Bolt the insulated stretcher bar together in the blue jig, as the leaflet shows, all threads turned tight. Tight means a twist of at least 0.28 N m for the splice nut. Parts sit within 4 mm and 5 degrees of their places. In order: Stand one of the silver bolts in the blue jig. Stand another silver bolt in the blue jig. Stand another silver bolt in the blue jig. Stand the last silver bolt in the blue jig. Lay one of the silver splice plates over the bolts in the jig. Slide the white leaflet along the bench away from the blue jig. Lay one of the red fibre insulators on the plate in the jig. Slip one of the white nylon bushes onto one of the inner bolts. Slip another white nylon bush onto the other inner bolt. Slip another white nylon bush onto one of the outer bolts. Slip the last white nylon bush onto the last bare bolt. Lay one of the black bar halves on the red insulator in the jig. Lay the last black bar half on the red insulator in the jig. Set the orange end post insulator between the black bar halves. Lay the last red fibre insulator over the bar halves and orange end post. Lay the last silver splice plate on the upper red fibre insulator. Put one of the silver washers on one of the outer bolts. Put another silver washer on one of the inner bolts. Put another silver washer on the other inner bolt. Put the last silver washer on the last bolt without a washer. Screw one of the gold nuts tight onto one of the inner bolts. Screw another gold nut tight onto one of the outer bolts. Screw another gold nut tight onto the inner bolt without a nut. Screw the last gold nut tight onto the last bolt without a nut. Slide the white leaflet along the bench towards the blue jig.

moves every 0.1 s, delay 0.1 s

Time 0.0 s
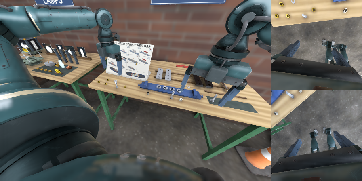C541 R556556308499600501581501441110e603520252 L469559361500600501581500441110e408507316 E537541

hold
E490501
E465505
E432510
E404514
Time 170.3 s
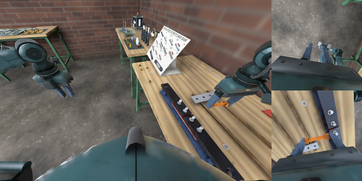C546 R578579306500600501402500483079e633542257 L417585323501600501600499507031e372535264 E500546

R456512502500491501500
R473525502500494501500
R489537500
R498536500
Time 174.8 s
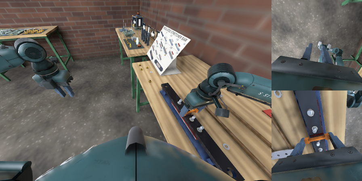C546 R565596307499600501404500474079e629548266 L417585322501600500600499507031e372535263 E500546

hold
hold
R501504500499500503500
R502507500498500506500
R502507500498500507500
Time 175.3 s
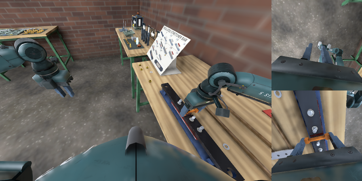C546 R565597307496600500404497474079e630548264 L417585322501600500600499507031e372535263 E500546

R501506500499500506500
R500505500499500503500
R499504501
R499502499
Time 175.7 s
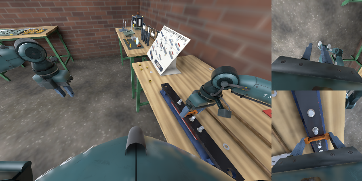C546 R565600307490599498404489474079e630548262 L417585322501600500600499507031e372535264 E500546

R501501498
R501500499
hold
R498501501
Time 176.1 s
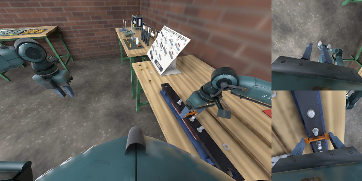C546 R565600307490599498404490474079e630548262 L417585322501600500600499507031e372535264 E500546

R498502500
R499503500501500498500
R500503500502500495500
R500503500502500493500
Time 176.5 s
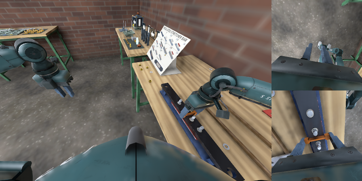C546 R565601307492600499404492474079e630549263 L417585322501600500600499507031e372535264 E500546

R500502500502500494500
R500502500501500496500
hold
R500500500
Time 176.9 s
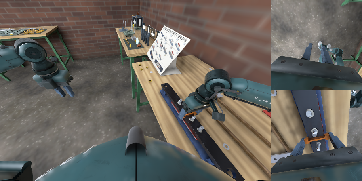C546 R565602307500600501404500474079e629550266 L417585322501600500600499507031e372535263 E500546

hold
hold
R500503500
R500506500
R500507500
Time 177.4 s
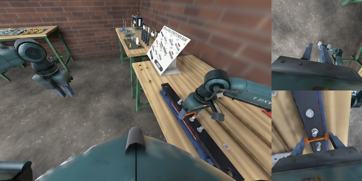C546 R565603307500600501404500474079e629550266 L417585322501600500600499507031e372535263 E500546

R500505500
hold
R500501500500500500516
hold
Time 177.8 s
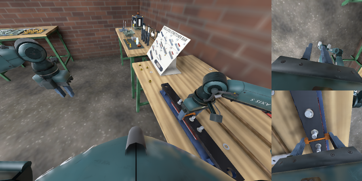C546 R565604307499600501404500474080e629551266 L417585322501600500600499507031e372535264 E500546

hold
hold
hold
hold
R501486500
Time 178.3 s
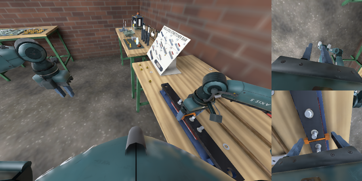C546 R565605307499600501404500474095e629551266 L417585322501600500600499507031e372535263 E500546

R504472500500500500481
R514466499
R526467497
R539478496
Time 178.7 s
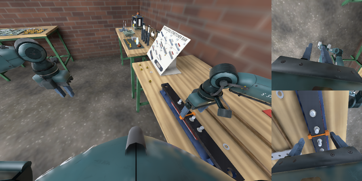C546 R571591306500600501404500474076e631546261 L417585322501600500600499507031e372535263 E500546

R549490496500501500500
R554498495
R554501495500501500500
R555502495
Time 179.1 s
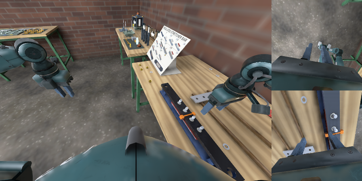C546 R590589305499600501403500475076e636539241 L417585322501600500600499507031e372535263 E500546

R554503495500501500500
R555503495500502500500
R554502496
R554502496500501499500e499496483
